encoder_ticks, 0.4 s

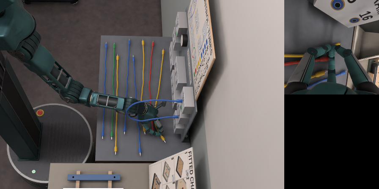R joints 17 20 81 23 -70 70, 619 -166 841, 52 -48 -71, -32 -88 36, 1, tips 0 -11 154, 5 3 155, -8 5 155. Torso joints 686. Base. Camera 426 -769 2428, 7 45 -89, 100 -3 6
2237,2277,2975,2308,1257,2843,1,0,-11,154,5,3,155,-8,5,155,686,0,0,2048

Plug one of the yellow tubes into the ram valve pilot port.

2151,2185,3112,2238,1270,2830,27,0,13,141,-22,-13,133,19,-11,134,686,0,0,2048
